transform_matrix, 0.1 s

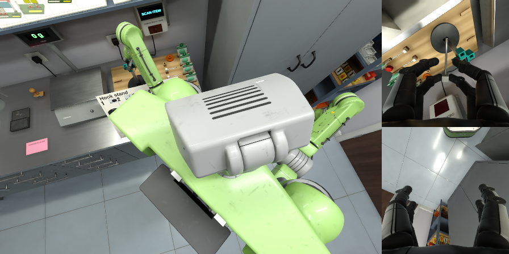R 578 -211 142, 0 0 -100, 0 100 0, 126, tips 18 -74 147, 18 74 147, -18 74 147, -18 -74 147. L 184 647 272, 3 31 -95, -48 84 26, 25, tips 18 21 147, 18 -20 146, -18 -12 145, -18 13 145. Base. Camera -47 20 1032, 21 23 -95, 69 -73 -2
right matrix: -1.000 0.000 -0.002 0.578 0.000 1.000 0.000 -0.211 0.002 0.000 -1.000 0.142; gripper: 0.126; thumb: 0.018 -0.074 0.147; index: 0.018 0.074 0.147; middle: -0.018 0.074 0.147; ring: -0.018 -0.074 0.147
left matrix: -0.876 -0.482 0.031 0.184 -0.450 0.837 0.311 0.647 -0.176 0.259 -0.950 0.272; gripper: 0.025; thumb: 0.018 0.021 0.147; index: 0.018 -0.020 0.146; middle: -0.018 -0.012 0.145; ring: -0.018 0.013 0.145
base: 0.000 0.000 0.000

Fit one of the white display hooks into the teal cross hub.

right matrix: -1.000 0.000 -0.001 0.578 0.000 1.000 -0.001 -0.211 0.001 -0.001 -1.000 0.142
left matrix: -0.968 -0.249 0.016 0.157 -0.227 0.908 0.353 0.654 -0.102 0.338 -0.935 0.291; index: 0.018 -0.021 0.146; middle: -0.018 0.001 0.139; ring: -0.018 0.000 0.139
